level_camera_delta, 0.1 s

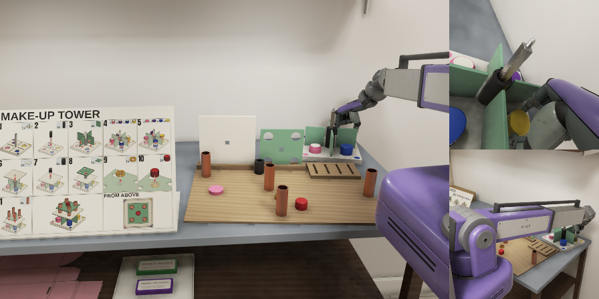R 414 486 1269, 0 100 0, -71 0 71, 19, tips 15 19 122, 15 74 123, 7 33 70, -8 29 64, -18 31 56. Base. Camera 538, 0 39 92, 100 1 0

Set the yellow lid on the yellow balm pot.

R500500500500500500505t500497500i500503500m500500502r500500501l500500502
